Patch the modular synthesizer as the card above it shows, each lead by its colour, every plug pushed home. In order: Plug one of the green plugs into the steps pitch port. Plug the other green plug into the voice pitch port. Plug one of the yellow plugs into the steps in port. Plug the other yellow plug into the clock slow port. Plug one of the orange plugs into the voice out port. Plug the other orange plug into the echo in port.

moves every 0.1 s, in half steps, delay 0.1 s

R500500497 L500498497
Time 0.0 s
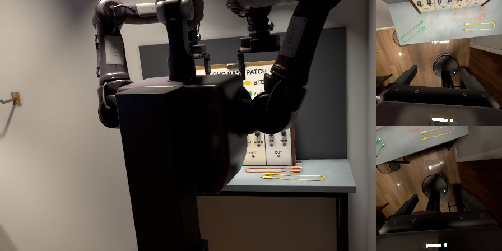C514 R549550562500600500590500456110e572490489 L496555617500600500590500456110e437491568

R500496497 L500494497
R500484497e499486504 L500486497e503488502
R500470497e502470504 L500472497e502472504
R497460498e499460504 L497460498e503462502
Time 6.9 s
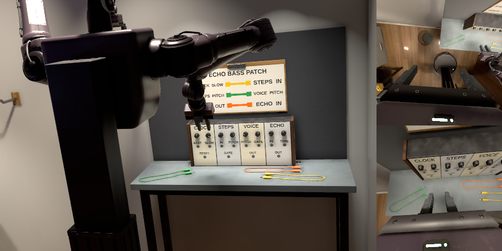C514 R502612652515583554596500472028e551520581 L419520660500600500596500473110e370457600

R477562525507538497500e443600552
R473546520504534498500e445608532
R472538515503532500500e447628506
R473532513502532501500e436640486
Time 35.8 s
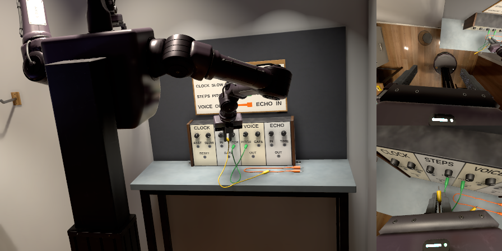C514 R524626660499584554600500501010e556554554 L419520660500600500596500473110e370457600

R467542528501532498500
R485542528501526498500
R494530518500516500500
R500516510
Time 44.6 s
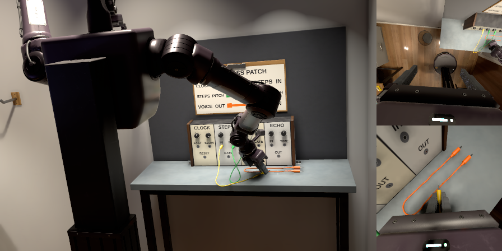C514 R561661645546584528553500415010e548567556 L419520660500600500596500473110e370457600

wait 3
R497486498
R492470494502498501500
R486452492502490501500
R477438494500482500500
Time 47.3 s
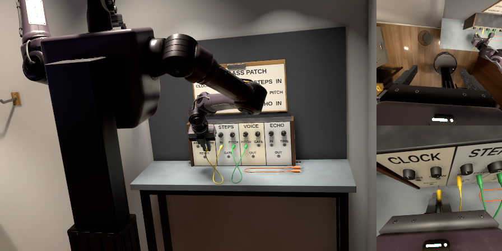C514 R504638672514584552597500474010e540566573 L418520660500600500596500473110e369457600

hold
R503500507
R506500516503500500500
R504498518
R503498512
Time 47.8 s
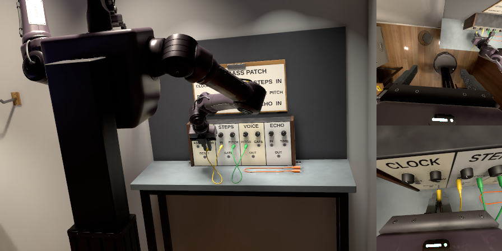C514 R505638674514584553596500474010e540566574 L418520660500600500596500473110e369457600

R502498511
R502498511
R504496515
R506496519
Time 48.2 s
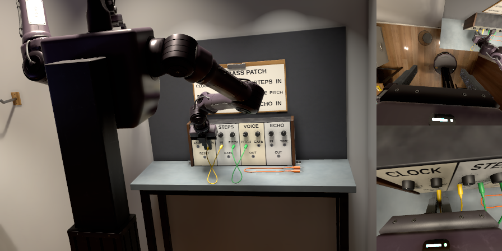C514 R505638677514584553597500474010e539566575 L418520660500600500596500473110e369457600

R509496526503500500500
R509494529506500499500
R509494529
R508494520506502499500
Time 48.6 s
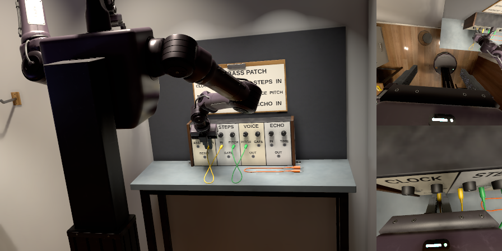C514 R506638680514584552597500475010e537566578 L418520659500600500596500473110e370457600

hold
hold
R504496508504502501500
R500498497502502501511
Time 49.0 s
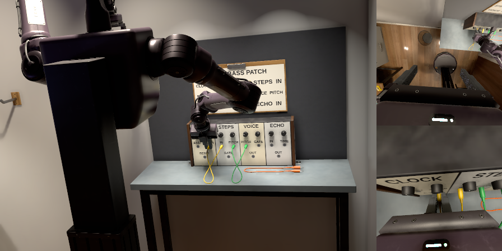C514 R506638680514584552597500475010e537566578 L418520660500600500596500473110e370457600

R499498494
hold
hold
R497494493
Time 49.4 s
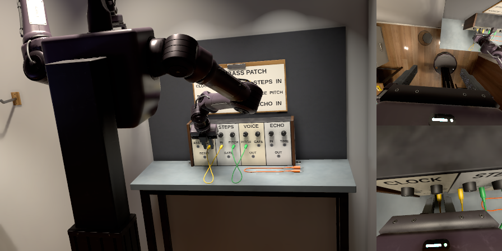C514 R506639680514584552597500474021e538567577 L419521661500600500596500473110e370457600

R495482486e506492502
R495470479500502500500
R505466472500512500500
R520470462500522500500
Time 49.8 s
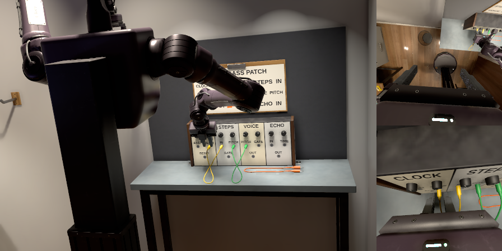C514 R506634676515584553596500472021e539565576 L418520660500600500596500473110e369457600

R538472454500528500500
R557476445500532500500
R564480445500534500500
R569486449498536499507e512502477
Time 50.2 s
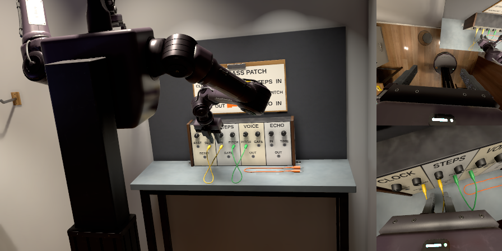C514 R515628666526584548587501451021e543566569 L418520660500600500596500473110e369457600

R573492454498536499500e510500480
R573494457500536500500e510500480
R576496459500536500500
R578500460498534499500
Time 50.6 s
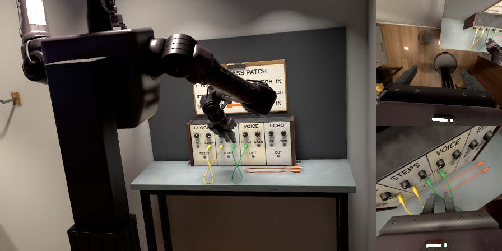C514 R532627656538584539571501429028e546566563 L419520660500600500596500473110e369457600

R578502463498534499500
R579504466500536500500
R579508468501536498500
R580510471498534499500
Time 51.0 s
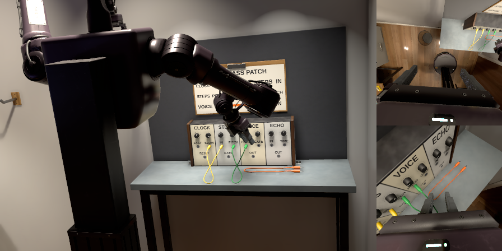C514 R550628648547584527549500413028e547567559 L419520660500600500596500473110e370457600

R580512474500534500500
R578516477501536498500e490514497
R578520477500536500500e484520501
R576526481500534500500
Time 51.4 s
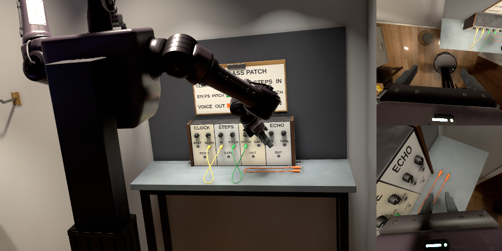C514 R568632643553584513524500403028e547568557 L419520660500600500596500473110e369457600

R575532485501534498500
R569538490501534498500
R556544494500530500500
R541546498500524500500
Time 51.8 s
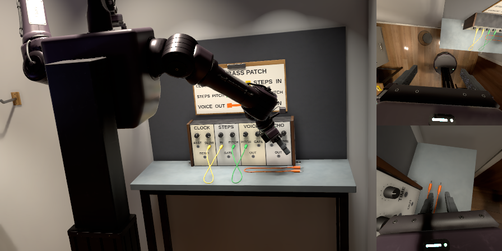C514 R585640640554584499497500400028e545568560 L419520660500600500596500473110e369457600

R521536498501512498500
R504522501
R498510499
hold
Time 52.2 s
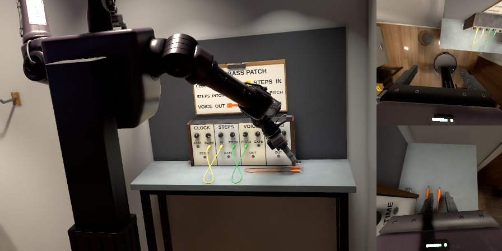C514 R590648640554584494489500401028e543569565 L419520660500600500596500473110e369457600

hold
hold
hold
hold
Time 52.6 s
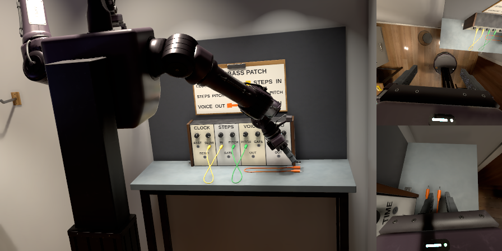C514 R590648640554584494490500401028e543569565 L419520660500600500596500473110e369457600

hold
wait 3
R494496498
hold
R497498498
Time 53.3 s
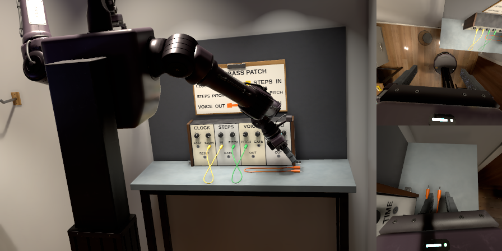C514 R589648640554584495490500401028e543569565 L419520660500600500596500473110e369457600

hold
hold
R484508501500502500500
R475522504
R488530503498502499500
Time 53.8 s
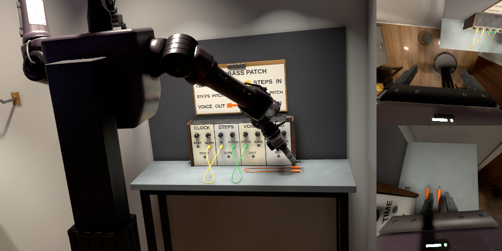C514 R588649640554584494489500401028e543569565 L419520660500600500596500473110e369457600

R507532500498502499500
R517532497
R520528497
R515520496
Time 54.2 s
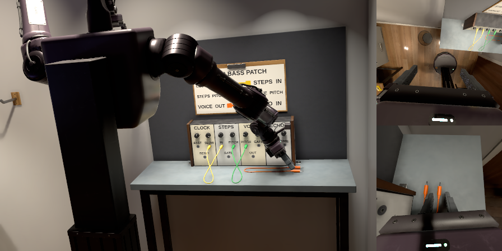C514 R589657641554584493488499401028e540570569 L419520660500600500596500473110e369457600

R508512496
hold
hold
hold
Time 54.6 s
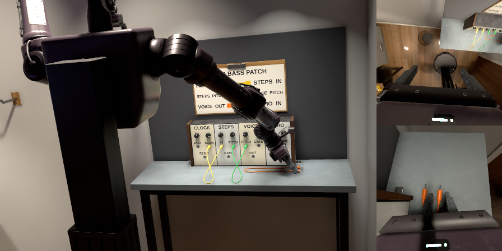C514 R592661640554584493488499401028e538570571 L419520660500600500596500473110e369457600

R500498497500500500472
hold
hold
hold
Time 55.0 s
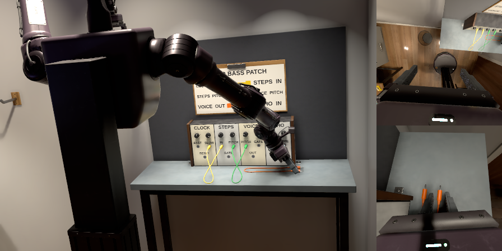C514 R592661640554584493488499401028e538570572 L419520660500600500596500473110e369457600

hold
hold
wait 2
R497496498500500500518
hold
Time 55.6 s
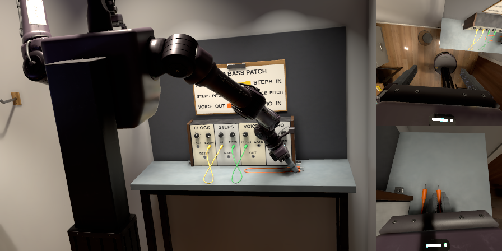C514 R592661640554584493488499401010e538570572 L419520660500600500596500473110e369457600

hold
hold
hold
hold
R494488498
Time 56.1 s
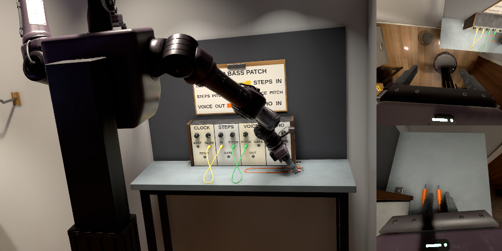C514 R592661640554584493488499401028e538570572 L419520660500600500596500473110e369457600

R487472498
R483458500e513492489
R481450499e513492492
R486456499
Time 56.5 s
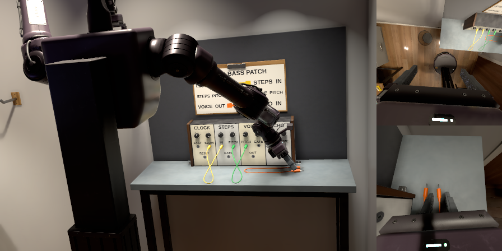C514 R590656640554584493488499401028e540569569 L419520660500600500596500473110e369457600

R490474500
R494488498
hold
R497496498501500498500
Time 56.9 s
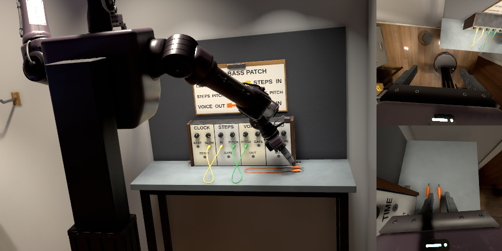C514 R588649641554584493488499401028e542569567 L419520660500600500596500473110e370457600

hold
hold
hold
hold
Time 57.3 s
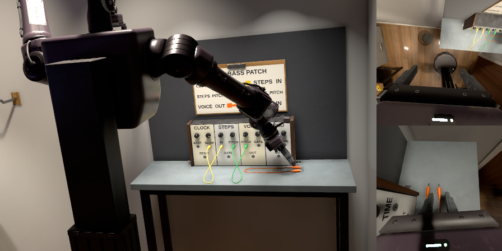C514 R588649641554584493488500401028e542569567 L419520660500600500596500473110e370457600

hold
R490510500500502500500
R487522501502504501500
R498524499502504501500
R514524498500504500500
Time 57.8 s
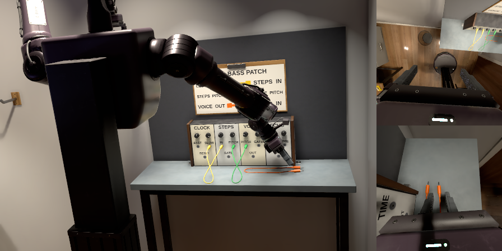C514 R587652641554584493486500401028e541570568 L419520660500600500596500473110e370457600

R521526495
R519528494
R514520495
R508512496
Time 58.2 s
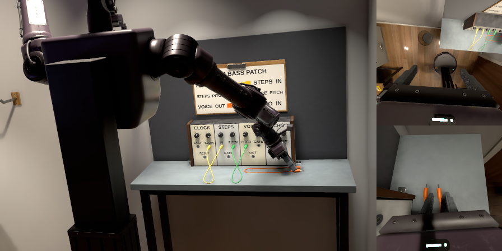C514 R591659641554584491484500401028e539570572 L419520660500600500596500473110e370457600

R502504497
hold
hold
R497498498500500500472
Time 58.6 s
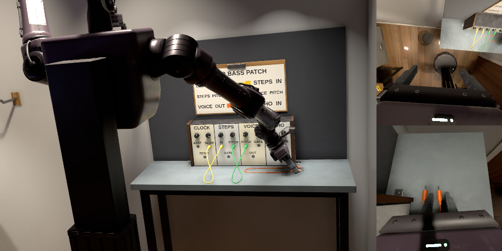C514 R592661640554584492485500401028e538570573 L419520660500600500596500473110e369457600

hold
hold
hold
hold
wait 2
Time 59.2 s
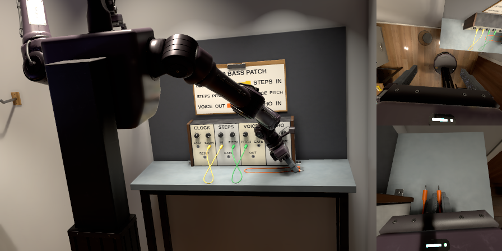C514 R592661641554584492484500401010e538570573 L419520660500600500596500473110e370457600

hold
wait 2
R490488497
R478478499500498500500
R468466499500490500500
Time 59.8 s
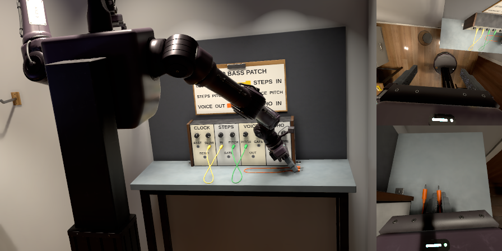C514 R591659641554584492485500401010e538570572 L419520660500600500596500473110e370457600

R461458492500480500500
R454448482500470500500e535490441
R449440471500466500500
R448438463499464502500
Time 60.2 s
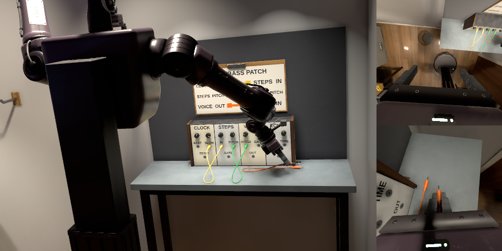C514 R582650638555584502503500400010e544569561 L419520660500600500596500473110e369457600

R449440458499464502500
R451440455500464500500
R451442452500464500500
R448446453499464502500
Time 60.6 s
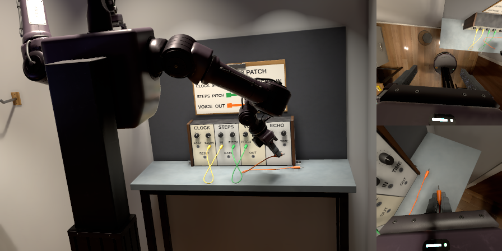C514 R571637629552584517530500405010e552563544 L419520660500600500596500473110e369457600

R444448457500466500500
R437454467500464500500
R432464485499464502500
R440490521500464500500
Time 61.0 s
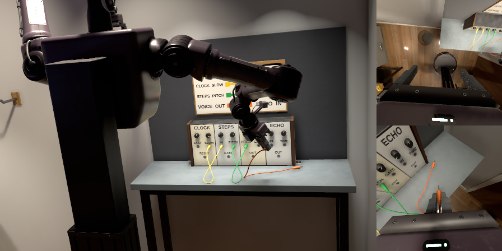C514 R559626621545584530555500417010e558551532 L419520660500600500596500473110e370457600

R454518553500464500500
R470534569500464500500e490530527
R479540574500464500500
R487542572502464501500
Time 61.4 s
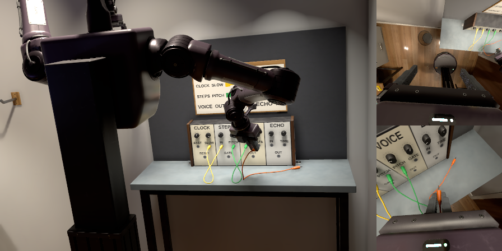C514 R550631633535584541576500435010e558553534 L419520660500600500596500473110e370457600

R493544569503464500500
R495546568503464500500
R496548566500464500500
R501546560500468500500
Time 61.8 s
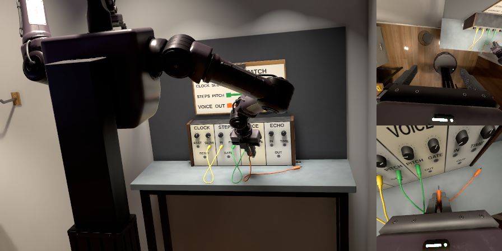C514 R549641649523584549591500458010e554560541 L419520660500600500596500473110e369457600

R504542552501474498500
R503532534501486498500
R502518518
R499506504500500500500
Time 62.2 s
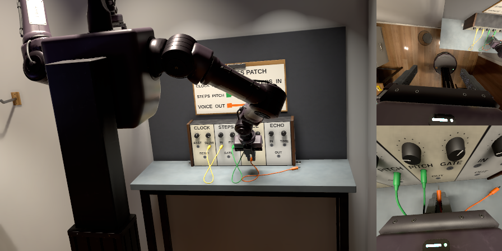C514 R550650659515584552596500473010e550566550 L419520661500600500596500473110e369457600

R498498499
hold
hold
hold
